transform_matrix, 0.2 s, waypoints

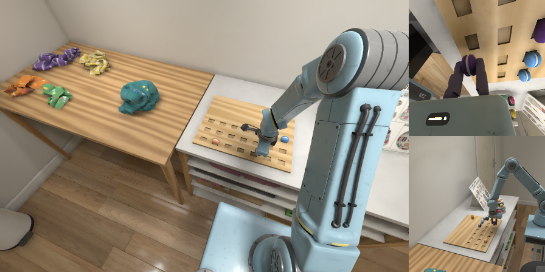R 457 114 67, 0 -1 -100, 100 1 0, 24. Base. Camera 8 210 712, 54 20 -82, 34 -94 0
matrix: -0.009 1.000 -0.002 0.457 1.000 0.009 -0.009 0.114 -0.009 -0.002 -1.000 0.067; gripper: 0.024
base: 0.000 0.000 0.000

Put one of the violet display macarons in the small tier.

matrix: -0.074 0.997 -0.005 0.443 0.997 0.074 -0.002 0.068 -0.001 -0.005 -1.000 0.097; gripper: 0.018
